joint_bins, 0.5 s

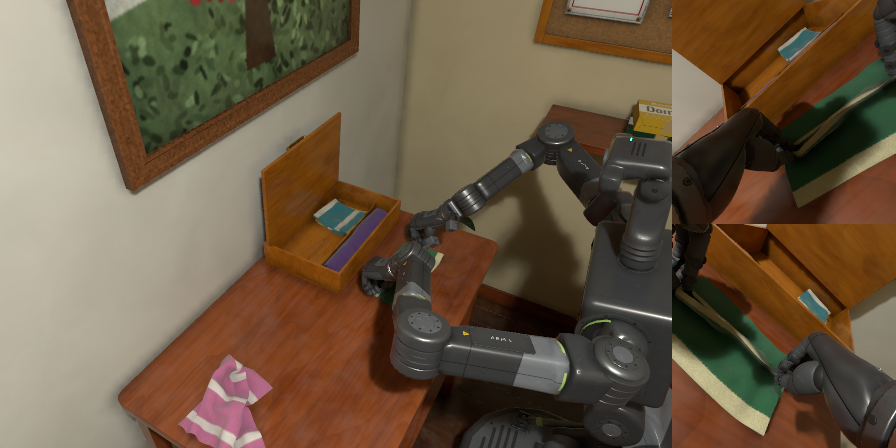R joints 117 51 -120 115 52 -52 77, 542 -200 21, 5 4 -100, 100 7 5, 0, tips 15 40 125, 20 51 126, 4 49 125, -13 47 122, -28 49 110. L joints 106 25 -106 99 56 -56 76, 572 8 23, 3 -9 -100, -96 26 -5, 0, tips 14 -38 126, 22 -50 126, 5 -49 126, -12 -47 122, -28 -49 109. Torso joints 183. Camera 237 894 982, 37 -69 -62, -88 -47 0

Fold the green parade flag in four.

155 133 129 139 164 116 95 0 128 128 128 128 128 128 128 128 128 128 128 128 128 128 128 146 136 139 146 154 115 130 0 128 128 128 128 128 128 128 128 128 128 128 128 128 128 128 129
